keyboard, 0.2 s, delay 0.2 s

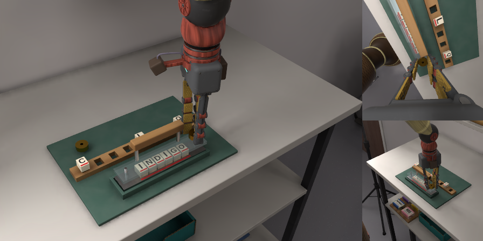R 47 522 603, 0 100 0, -28 0 96, 26. Camera 597, 2 64 77, 100 -3 0

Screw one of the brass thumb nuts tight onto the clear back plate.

> e22 z10
